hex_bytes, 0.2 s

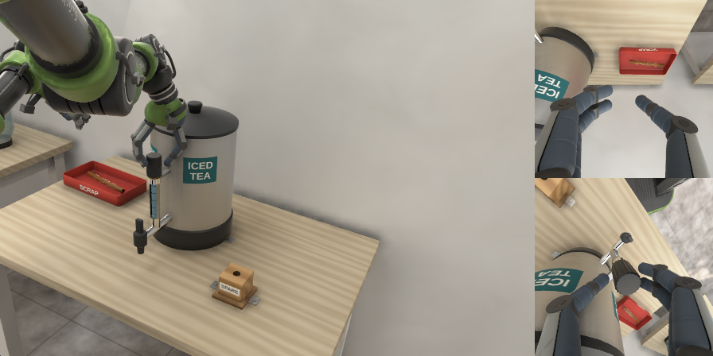R -213 446 917, -19 98 -9, -88 -21 -44, 40, tips 0 -29 145, 12 28 147, -12 28 146. L -444 416 1046, 25 84 48, -86 -4 51, 31, tips 0 25 145, 12 -24 146, -12 -24 147. Base. Camera 724, 4 46 89, 100 -10 0

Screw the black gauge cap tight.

7F1810807800800800C0D8008418018007BF8018007CE800800800800800800800C0B800800800800800800800800800800800800
